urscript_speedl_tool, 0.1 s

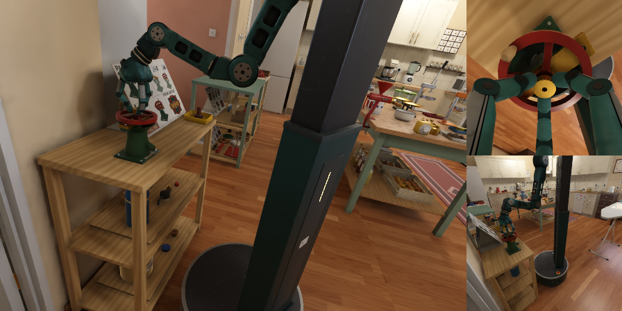R -281 269 806, 0 100 -1, 99 0 13, 23, tips 0 -19 151, 17 10 151, -17 10 152. Base. Camera 438, 7 43 90, 99 -15 0

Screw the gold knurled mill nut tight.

speedl(in_tool([0.000, 0.000, 0.000, 0.00, 0.00, 0.00]), a=5)
rq_move(213)
set_thumb([0.000, 0.000, 0.000])
set_index([0.000, 0.000, 0.000])
set_middle([-0.003, 0.012, 0.001])
set_base([0.000, 0.000, 0.00])
